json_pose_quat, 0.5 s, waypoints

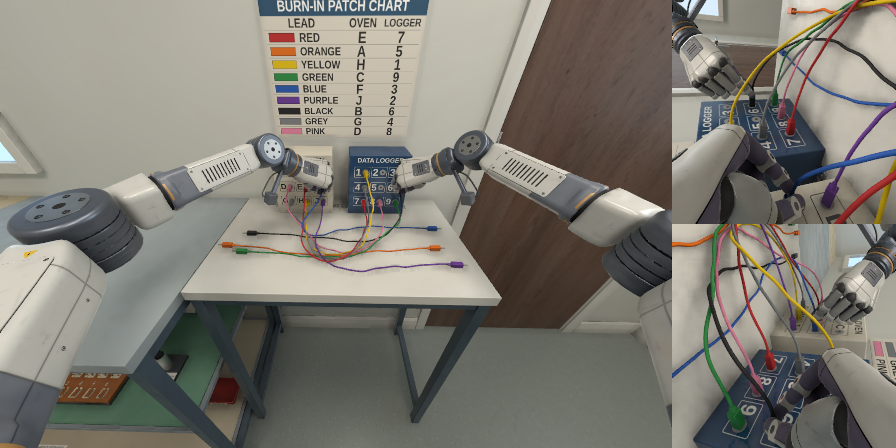R 751 -193 107, 70 6 -71, -9 100 -1, 0, tips 19 38 124, 16 55 126, 6 44 66, -10 42 59, -22 41 53. L 757 42 104, 70 -9 -71, 12 99 0, 0, tips 20 -37 124, 17 -55 125, 6 -43 68, -10 -41 61, -22 -40 55. Base. Head 0 34. Camera 134 0 401, 83 0 -56, 0 -100 0
{"right": {"position": [0.751, -0.193, 0.107], "rotation": [0.380, -0.043, 0.924, 0.015], "gripper": 0.000, "thumb": [0.019, 0.038, 0.124], "index": [0.016, 0.055, 0.126], "middle": [0.006, 0.044, 0.066], "ring": [-0.010, 0.042, 0.059], "little": [-0.022, 0.041, 0.053]}, "left": {"position": [0.757, 0.042, 0.104], "rotation": [0.381, 0.058, 0.923, -0.024], "gripper": 0.000, "thumb": [0.020, -0.037, 0.124], "index": [0.017, -0.055, 0.125], "middle": [0.006, -0.043, 0.068], "ring": [-0.010, -0.041, 0.061], "little": [-0.022, -0.040, 0.055]}, "base": [0.000, 0.000, 0.000], "head": [0.001, 0.599]}

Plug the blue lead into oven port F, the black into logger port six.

{"right": {"position": [0.752, -0.193, 0.107], "rotation": [0.382, -0.040, 0.923, 0.014], "thumb": [0.016, 0.040, 0.123], "index": [0.017, 0.052, 0.125], "middle": [0.006, 0.043, 0.069], "ring": [-0.010, 0.041, 0.061], "little": [-0.021, 0.040, 0.055]}, "left": {"position": [0.757, 0.041, 0.104], "rotation": [0.384, 0.055, 0.922, -0.024], "thumb": [0.015, -0.040, 0.123], "index": [0.017, -0.053, 0.124], "middle": [0.006, -0.044, 0.068], "ring": [-0.010, -0.041, 0.060], "little": [-0.021, -0.040, 0.055]}, "head": [-0.001, 0.600]}
